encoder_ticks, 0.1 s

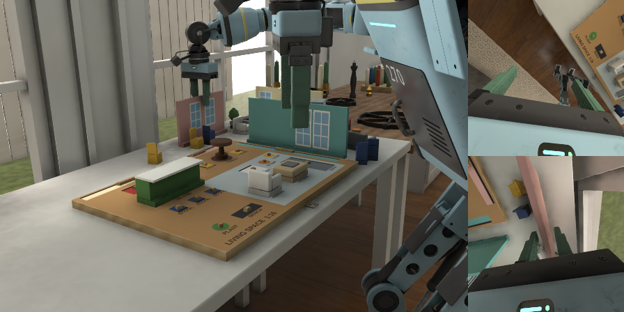R joints 122 57 -105 70 -84 82 -42, 572 -480 122, 0 0 -100, 81 -59 0, 32. L joints 8 113 29 122 113 -86 40, 385 376 269, 0 1 -100, 0 -100 -1, 110. Torso joints 409. Base. Camera 458 977 393, 1 -95 -30, -100 0 -3
3434,2696,855,2843,1098,2976,1574,32,2139,3333,2374,3435,3330,1070,2507,110,409,0,0,2048

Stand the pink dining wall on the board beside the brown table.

3416,2694,854,2841,1094,2956,1574,32,2139,3333,2374,3435,3330,1070,2507,110,409,0,0,2048
